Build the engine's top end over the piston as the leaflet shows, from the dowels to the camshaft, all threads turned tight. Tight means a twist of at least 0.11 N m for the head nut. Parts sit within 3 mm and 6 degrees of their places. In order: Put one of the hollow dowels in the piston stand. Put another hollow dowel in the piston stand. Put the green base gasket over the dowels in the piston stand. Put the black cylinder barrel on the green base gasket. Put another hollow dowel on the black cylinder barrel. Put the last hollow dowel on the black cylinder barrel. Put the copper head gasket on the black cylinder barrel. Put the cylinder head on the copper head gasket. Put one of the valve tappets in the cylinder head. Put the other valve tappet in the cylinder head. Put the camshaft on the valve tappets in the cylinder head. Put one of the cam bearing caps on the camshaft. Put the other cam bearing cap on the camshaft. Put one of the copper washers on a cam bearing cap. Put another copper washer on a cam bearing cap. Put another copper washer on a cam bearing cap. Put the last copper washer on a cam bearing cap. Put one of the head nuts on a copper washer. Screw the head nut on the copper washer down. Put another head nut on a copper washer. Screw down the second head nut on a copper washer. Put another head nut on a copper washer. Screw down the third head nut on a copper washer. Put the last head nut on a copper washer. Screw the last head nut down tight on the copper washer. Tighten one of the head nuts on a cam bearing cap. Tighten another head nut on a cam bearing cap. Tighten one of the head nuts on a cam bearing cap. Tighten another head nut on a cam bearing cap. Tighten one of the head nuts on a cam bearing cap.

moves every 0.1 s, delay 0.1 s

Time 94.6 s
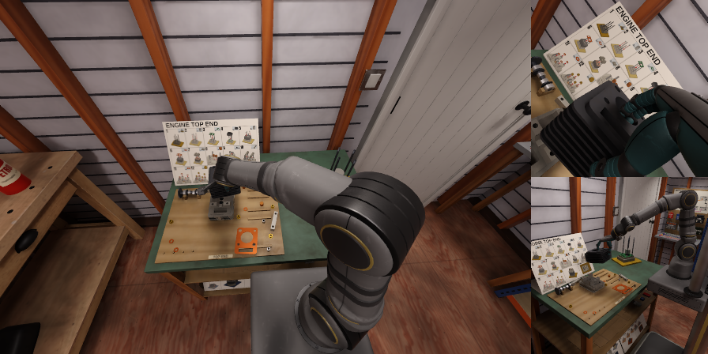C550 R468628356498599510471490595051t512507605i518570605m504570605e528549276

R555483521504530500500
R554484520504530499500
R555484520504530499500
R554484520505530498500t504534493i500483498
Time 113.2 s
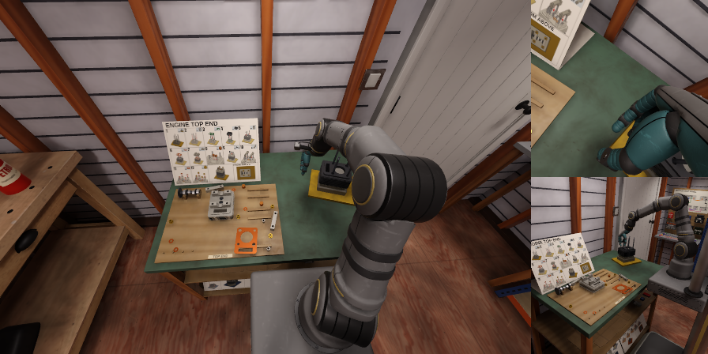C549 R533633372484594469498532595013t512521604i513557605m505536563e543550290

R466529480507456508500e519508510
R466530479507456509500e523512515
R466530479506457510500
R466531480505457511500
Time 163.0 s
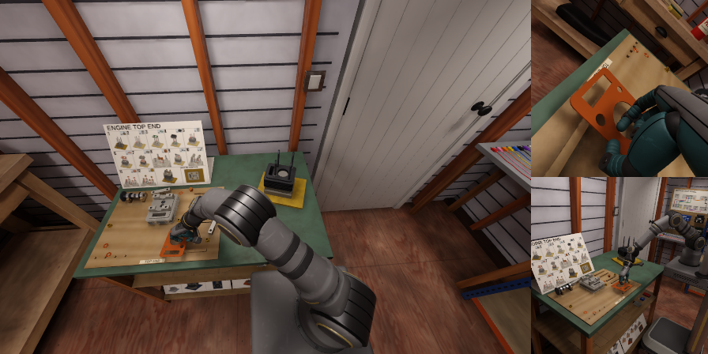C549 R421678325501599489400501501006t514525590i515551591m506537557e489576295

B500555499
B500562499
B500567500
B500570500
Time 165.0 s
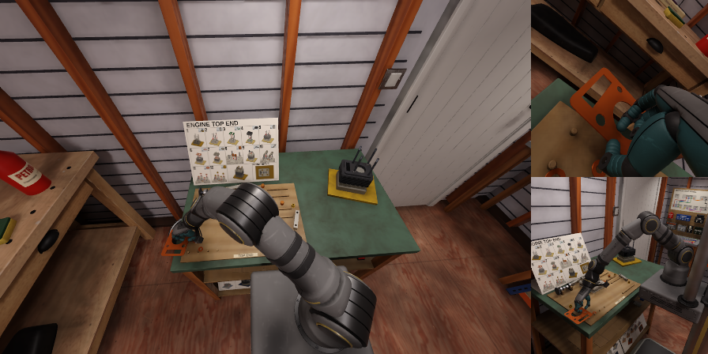C549 R430675323501599489400501504006t514525590i515551591m506537557e497573294

R558480521501517500500
R564478523501519500500e534469493
R568477525501520499500i501496499
R570477525501520499500t501503499m500500499
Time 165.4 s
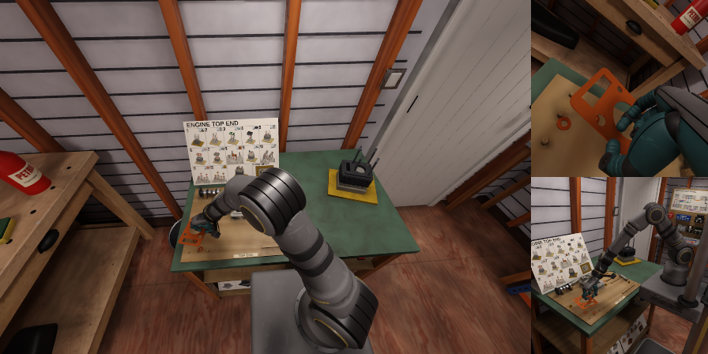C549 R448669330498600491403501522006t514525590i515551591m506537557e508563293

R570477525500520499500i501496498
R570477525500520500500t501504499i501495498m500500499
R570477525501520499500
R570477525501520499500
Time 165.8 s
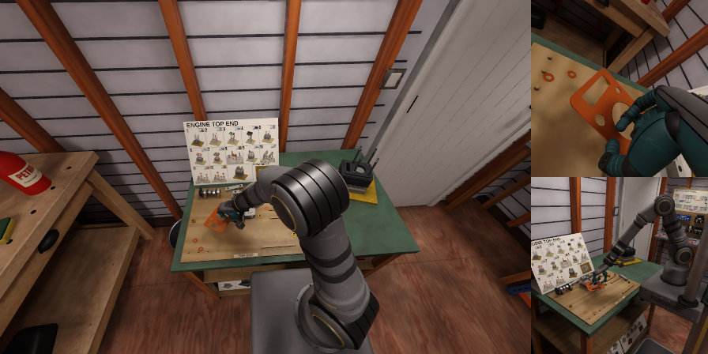C549 R472661339497600492411501545006t515525590i515551592m506537556e520554289

R570477525501520499500
R569476525500520499500i500495497
R569477525501520499500
R569477525501521499500
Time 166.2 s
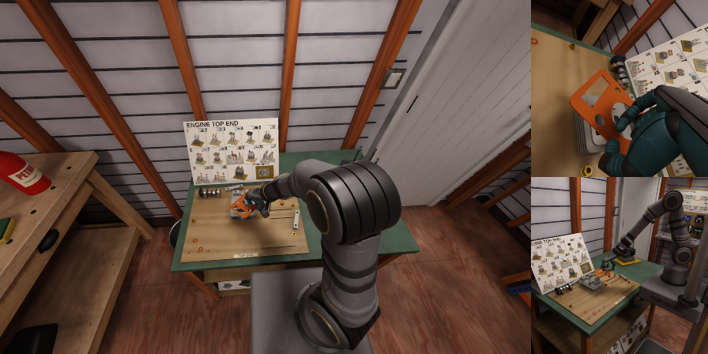C549 R496653348496600495424500565006t515525590i515550592m506537556e531549284

R569477525501521499500
R569476526500520498500
R569477526500520498500
R569477525500520498500
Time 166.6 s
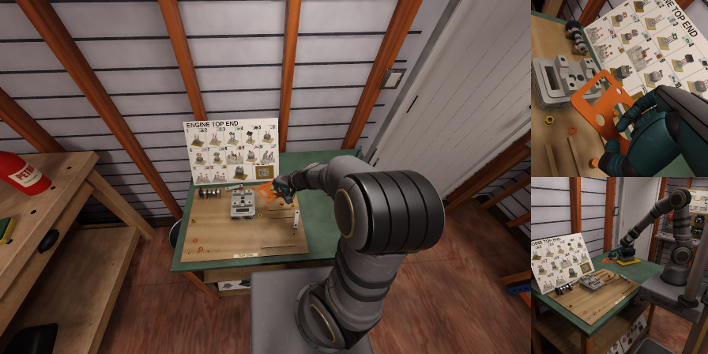C549 R520645357496600496443500582006t515525590i515550592m506537556e537547279

R569477525501520499500
R569477525501520499500
R569477525501520499500e499504513
R569477525500521498500
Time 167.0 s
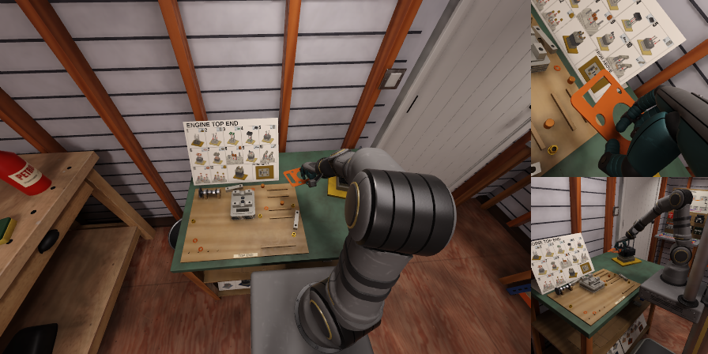C549 R544637366496600498465501593006t515525590i515550592m506537556e540547280

R568477525500520498500t500503499
R568477526500520498500
R569477526501520498500
R569479525501521498500
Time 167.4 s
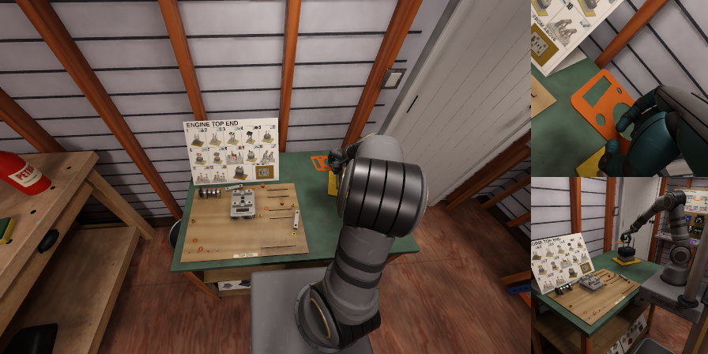C549 R568629374497600498488501599006t515525590i515550592m506537556e539550288

R568485524501520499500
R565492524500519499500
R557498521500517499500
R546501518500514499500
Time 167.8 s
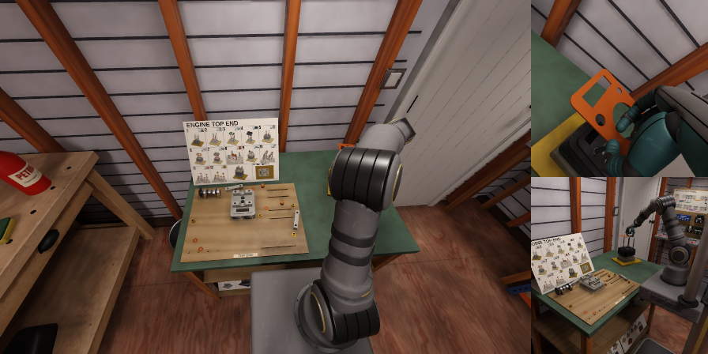C549 R592623383498600499513501599006t515525591i515550592m506537556e542556301

R529506511501509499500e507517519
R515511506
R504510502i501495497
Ri501496498
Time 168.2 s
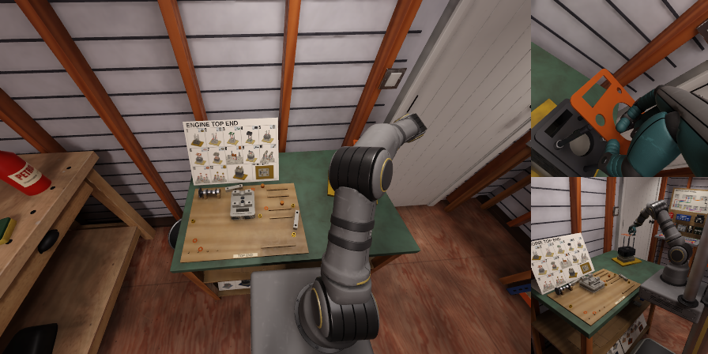C549 R604625388499600499525501597006t515525591i515550592m506537556e545563309

Rt500502500
R500500500m500500501
hold
R500500500500500499500t500503499i500497498
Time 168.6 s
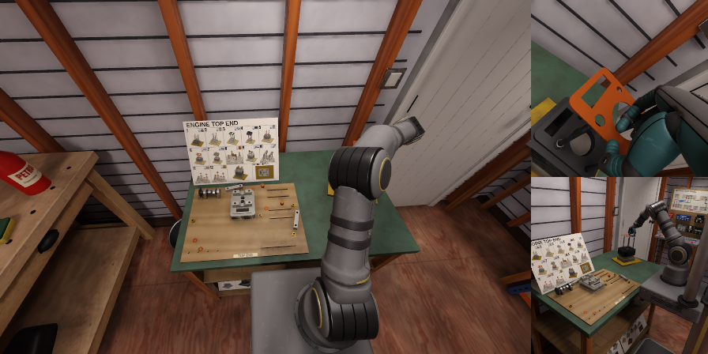C549 R604626388499600500526501597006t515525591i515550592m506537556e545563309

R500502500501500497500
R499504500502500496500
R499506500502500496500
R499506500502499497500
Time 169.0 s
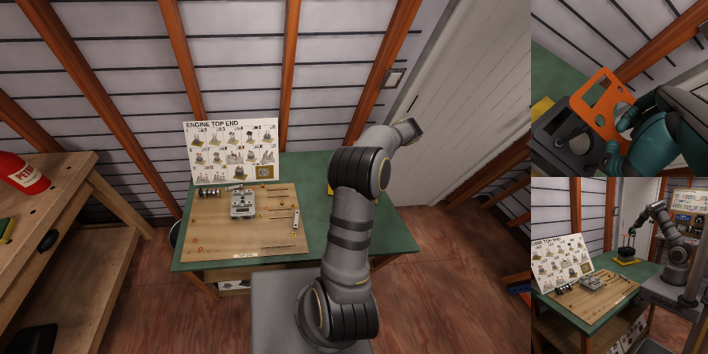C549 R604627388502600501526499597006t515525591i515550592m506537556e545563309

R500505500
hold
hold
hold
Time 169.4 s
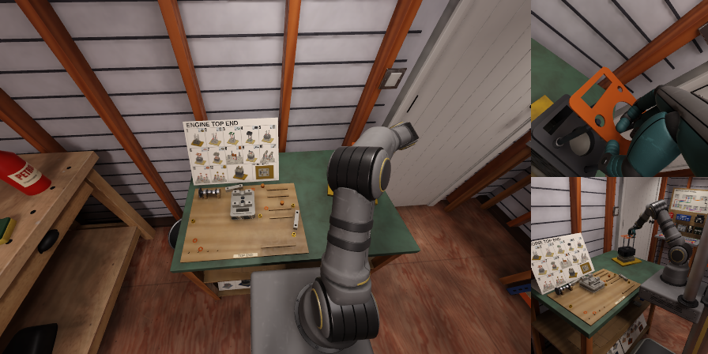C549 R604629388505600502525496597006t515525591i515550592m506537556e544562308

R500499501499501500500
R500499501497501501500
R500500501496501501500
R501500500
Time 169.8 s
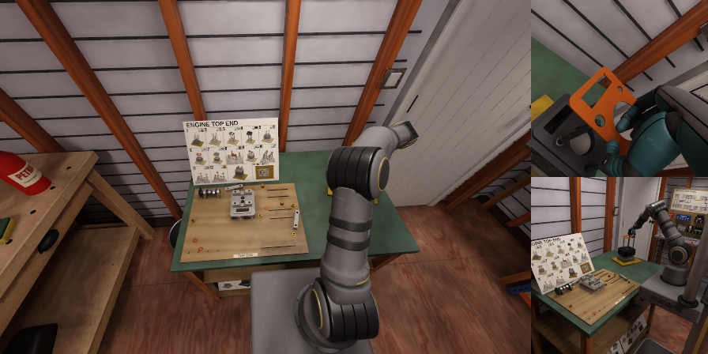C549 R604629388504600500526499597006t515525591i515550592m506537556e544563308

R501500500498500500500
hold
R500499500
hold
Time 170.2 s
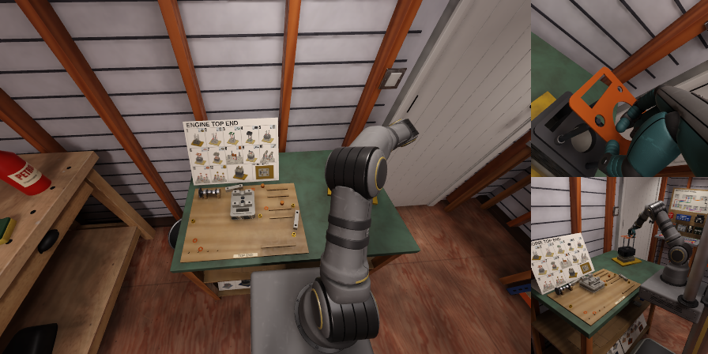C549 R604629388504600498526501597006t515525591i515550592m506537556e544564310

hold
hold
R500501500500500501500
R500502501
R500503501
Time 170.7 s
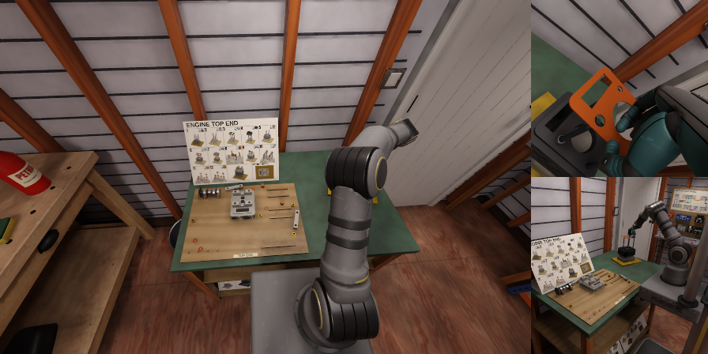C549 R604629388503600498526501597006t515525591i515550592m506537556e544564310

hold
R500502500
R500503500
hold
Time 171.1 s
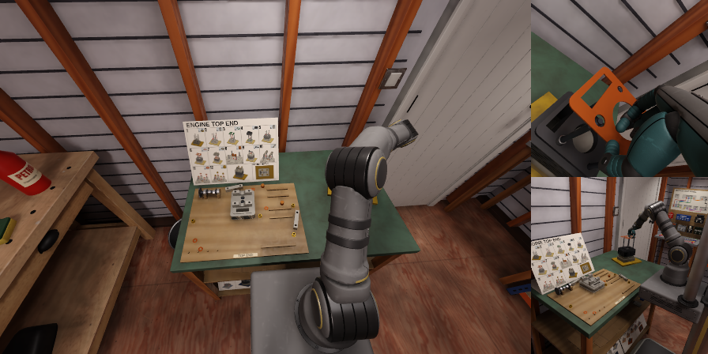C549 R604630388503600498526501597006t515525591i515550592m506537556e544564310

hold
hold
hold
R501509500
R501519500
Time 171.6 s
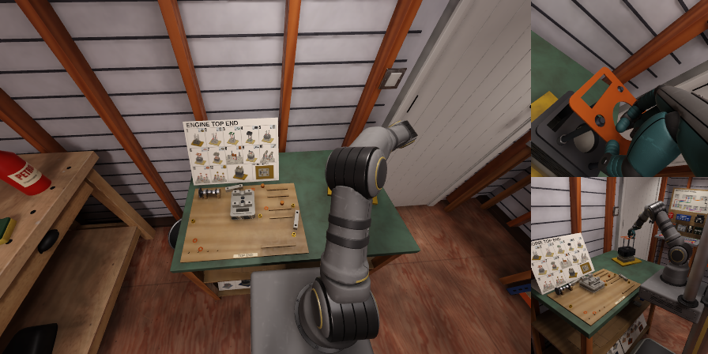C549 R604630388503600498526501597006t515525591i515550592m506537556e544564310

R501529500
R500533500
R500534499
R500532500
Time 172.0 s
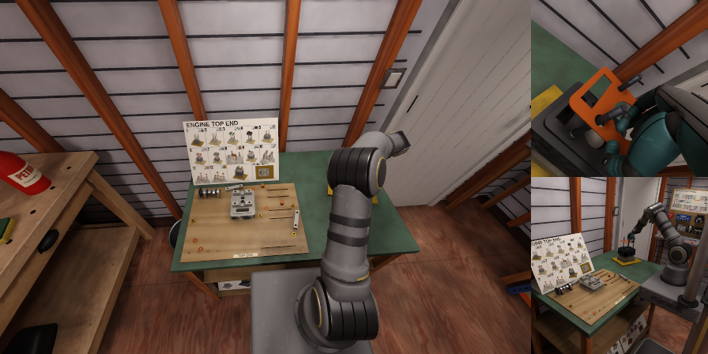C549 R604640388503600498526501597006t515525591i515550592m506537556e546566312

R500525500
R500519500
R500513500
R500511500
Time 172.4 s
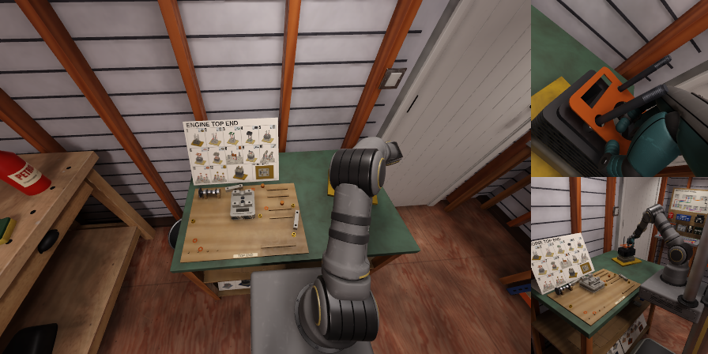C549 R604649388503600498526501597006t515525591i515550592m506537556e548568314

R500507500
R500504501
R499502501
R499501500
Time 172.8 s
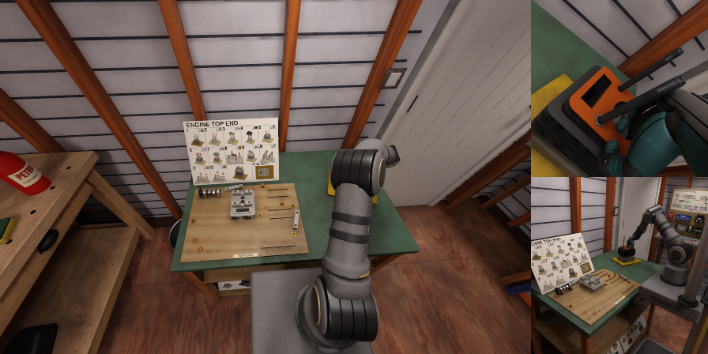C549 R604652388503600498526501597006t515525591i515550592m506537556e548569314

hold
R500500499
R501501499
hold
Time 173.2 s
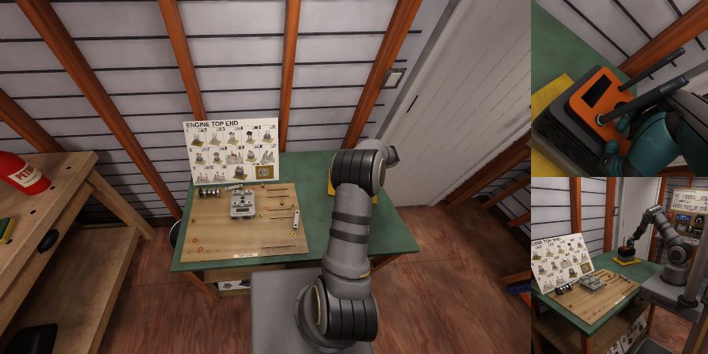C549 R604652388503600498526501597006t515525591i515550592m506537556e548569314

R501501500
R501501501
hold
R500501500
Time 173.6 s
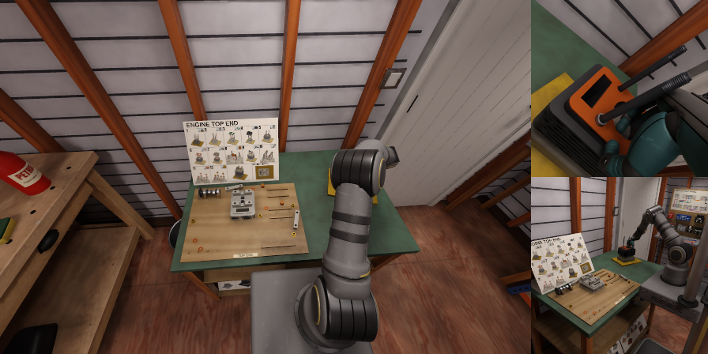C549 R604653388503600498526501597006t515525591i515550592m506537556e549569314

hold
hold
hold
Rt500502499i500499499
Rt500500499i500499500
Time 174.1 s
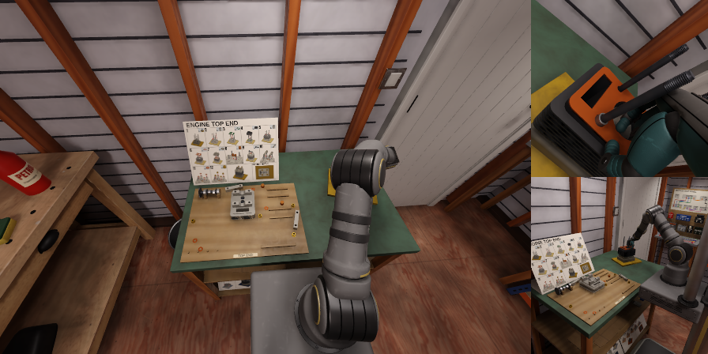C549 R604653388503600498526501597006t515525591i515550592m506537556e549570315

Rt500499500i500501500
Rt500498500i500502500
Rt500497500i500503500
Rt500496500i500503500
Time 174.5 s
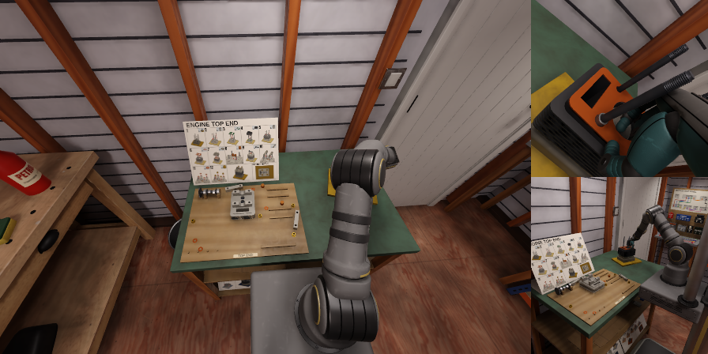C549 R604653388503600498526501597008t515524591i515551592m506537556e549570315

Rt499496500i499507500m500500503
Rt499499500m500500504
Ri499504500m500500504
Rt500501500m500500503
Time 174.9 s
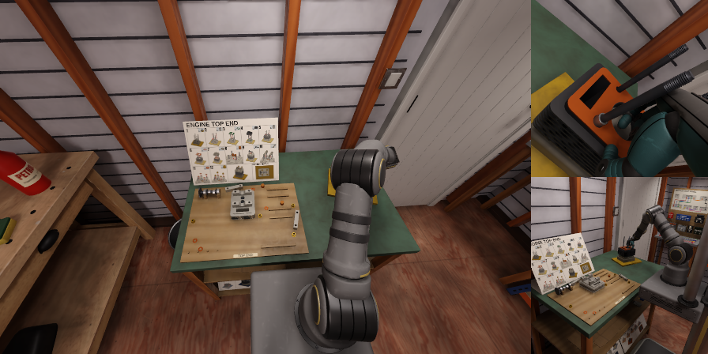C549 R604653388503600498526501597015t514520591i514557592m506537559e549570315

R500497500
R500492500
R500485500e494497499
R500480501m500500501
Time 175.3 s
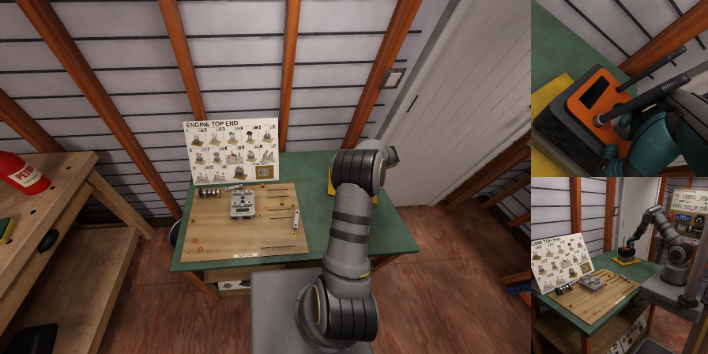C549 R604652388503600498526501597015t514520591i514558592m506537562e549569314

R500473501
R500465500
R500459500
R500457500
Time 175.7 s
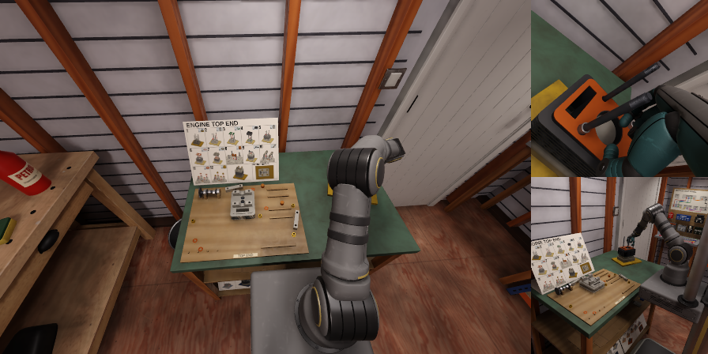C549 R604643388503600498526501597014t514521591i514558592m506537563e546567313

R500461500
R500468500
R500477500
hold
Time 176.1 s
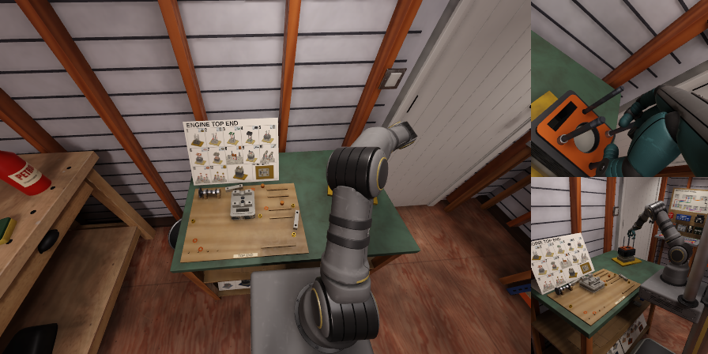C549 R604630388503600498526501597014t514521591i514558592m506537563e545564310

hold
hold
hold
R500494500
R500489500
